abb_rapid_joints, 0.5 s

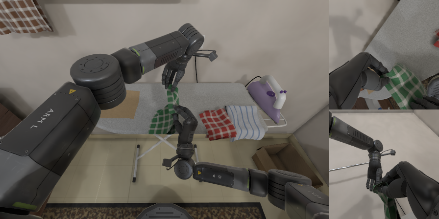R joints 32 27 -83 98 -92 -85 157, 451 -43 1054, 89 44 12, 18 -60 78, 0, tips 16 39 125, 21 52 126, 3 48 126, -13 47 122, -27 49 109. L joints 91 -11 -90 39 71 -92 44, 559 -36 1068, -39 27 -88, -92 -5 40, 0, tips 15 -39 124, 22 -52 126, 4 -54 125, -12 -47 122, -28 -51 109. Torso joints 390. Base. Head 0 49. Camera 71 -2 1484, 66 0 -75, 0 -100 0
T_ROB_R: MoveAbsJ [31.8,26.7,-83.1,97.6,-91.8,-84.6,156.9], vmax, fine, tool0;
T_ROB_R: g_MoveTo 0.0;
T_ROB_R: Set_thumb [15.5,39.1,125.4];
T_ROB_R: Set_index [21.4,51.6,126.0];
T_ROB_R: Set_middle [2.9,47.8,126.4];
T_ROB_R: Set_ring [-12.8,46.6,121.8];
T_ROB_R: Set_little [-27.2,48.7,109.4];
T_ROB_L: MoveAbsJ [91.2,-11.2,-90.3,38.5,71.2,-92.4,43.9], vmax, fine, tool0;
T_ROB_L: g_MoveTo 0.0;
T_ROB_L: Set_thumb [15.0,-39.0,124.0];
T_ROB_L: Set_index [21.8,-52.4,126.0];
T_ROB_L: Set_middle [3.7,-53.7,125.4];
T_ROB_L: Set_ring [-12.3,-46.6,121.6];
T_ROB_L: Set_little [-27.7,-51.2,108.8];
Set_torso [389.8];
Set_base [0.0,0.0,0.0];
Set_head [0.0,48.6];

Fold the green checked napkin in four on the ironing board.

T_ROB_R: MoveAbsJ [31.8,26.4,-83.1,97.5,-91.8,-84.6,156.7], vmax, fine, tool0;
T_ROB_R: Set_thumb [17.0,58.0,118.8];
T_ROB_R: Set_index [20.1,41.4,122.3];
T_ROB_R: Set_middle [4.1,42.6,123.5];
T_ROB_R: Set_ring [-12.8,47.3,121.7];
T_ROB_R: Set_little [-27.2,49.4,109.4];
T_ROB_L: MoveAbsJ [91.2,-11.0,-90.3,38.6,71.2,-92.4,43.9], vmax, fine, tool0;
T_ROB_L: g_MoveTo 0.1;
T_ROB_L: Set_thumb [16.0,-45.0,121.7];
T_ROB_L: Set_index [20.1,-46.2,123.8];
T_ROB_L: Set_middle [4.3,-51.5,124.2];
T_ROB_L: Set_ring [-12.3,-47.0,121.6];
T_ROB_L: Set_little [-27.8,-51.9,109.5];
Set_head [0.0,48.5];
